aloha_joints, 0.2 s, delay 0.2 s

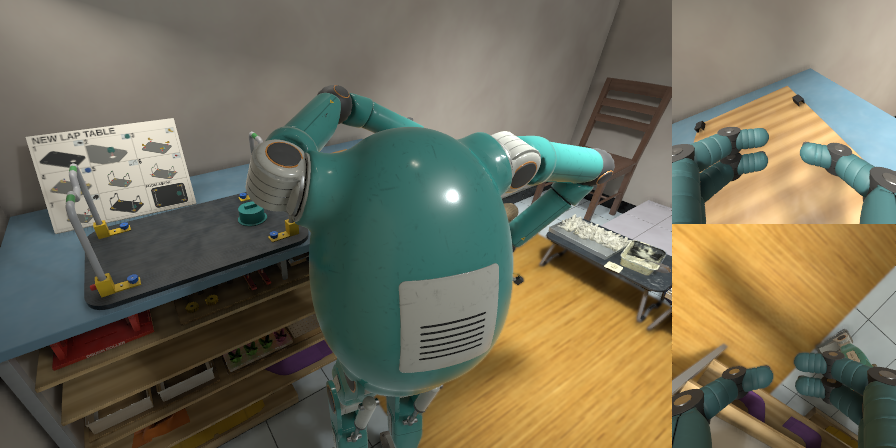R joints 23 82 -84 115 -150 37 104, 138 -413 603, -1 -1 -100, -84 54 1, 18, tips 0 -18 130, 12 17 131, -12 17 131. L joints 122 -3 -100 74 -135 88 8, 531 -195 1025, 92 8 -37, -5 -95 -32, 26, tips 0 22 129, 12 -21 131, -12 -21 131. Torso joints 468. Base. Camera -564 287 1466, 81 -22 -54, -26 -96 -1
[2.123, -0.049, -1.739, 1.297, -2.349, 1.539, 0.148, 0.21, 0.000, 0.022, 0.129, 0.012, -0.021, 0.131, -0.012, -0.021, 0.131, 0.403, 1.436, -1.459, 1.999, -2.626, 0.639, 1.814, 0.14, 0.000, -0.018, 0.130, 0.012, 0.017, 0.131, -0.012, 0.017, 0.131, 0.468, 0.000, 0.000, 0.000]

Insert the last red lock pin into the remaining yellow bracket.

[2.005, -0.198, -1.892, 1.304, -2.478, 1.570, 0.305, 0.21, 0.000, 0.022, 0.130, 0.012, -0.021, 0.131, -0.012, -0.021, 0.131, 0.402, 1.436, -1.459, 1.999, -2.627, 0.639, 1.814, 0.14, 0.000, -0.018, 0.129, 0.012, 0.017, 0.130, -0.012, 0.017, 0.131, 0.468, 0.000, 0.000, 0.000]
